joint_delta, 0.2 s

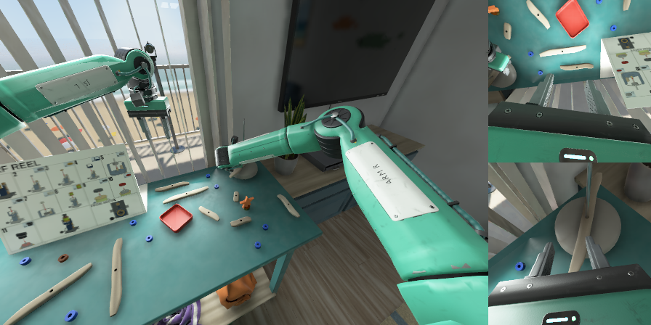R joints 102 7 -125 77 -123 60 103, 800 -28 105, 70 -18 -69, -24 -97 0, 52. L joints 112 33 -96 77 -75 100 -136, 684 228 336, 0 1 -100, 0 100 1, 53. Torso joints 554. Base. Head -7 36. Camera 157 4 600, 79 -10 -60, -12 -99 1

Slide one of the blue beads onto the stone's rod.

R508511493527476435460500 B500500500
